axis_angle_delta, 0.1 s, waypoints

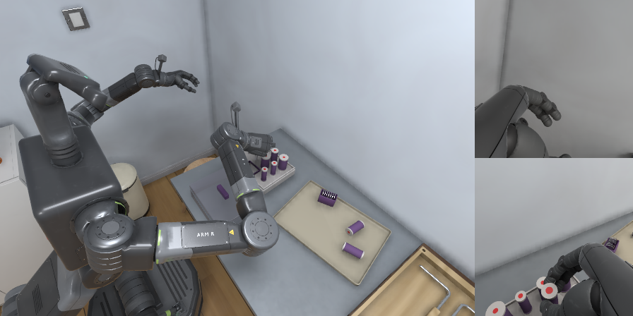R 619 -64 174, 49 46 -74, 69 -72 1, 16, tips 15 31 124, 23 62 125, 7 63 125, -11 42 56, -22 42 51. L 583 363 222, 62 -53 -57, -65 -76 0, 45, tips 15 -17 124, 24 -77 125, 6 -77 125, -10 -40 66, -21 -39 59. Base. Camera 118 -588 823, 42 56 -71, 80 -59 0

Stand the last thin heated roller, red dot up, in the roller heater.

right position: 1.1 7.6 -1.0; rotation: -0.11 0.22 0.97 1.7; gripper: 0.1; thumb: 0.1 1.1 -0.3; index: -0.1 -0.5 -0.1; middle: 0.0 -0.4 -0.2; ring: 0.0 0.0 0.0; little: 0.1 -0.1 0.1
left position: 0.0 -0.1 0.0; rotation: 0.52 0.84 -0.15 0.4; gripper: 4.5; thumb: 0.0 0.0 0.0; index: 0.0 0.1 0.0; ring: 0.0 0.0 0.0; little: 0.1 0.0 0.0
base: 0.0 0.0 0.0
